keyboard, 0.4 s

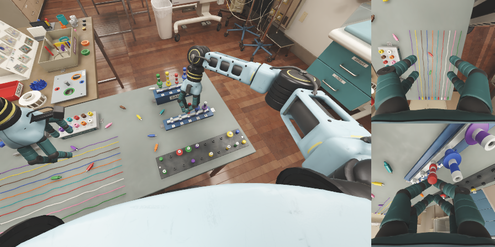R 7 506 369, -19 90 -39, 90 0 -43, 0, tips 18 -9 131, 19 7 131, -19 7 132, -19 -6 132. L -343 356 138, 1 100 0, 35 0 -94, 61, tips 18 38 131, 19 -39 131, -19 -38 131, -19 38 131. Base. Head -10 60. Camera 609, 0 87 50, 100 0 0

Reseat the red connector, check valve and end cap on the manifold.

R> thumb 0 14 -7 index 0 -19 -11 middle 0 -20 -12 ring 0 21 -12
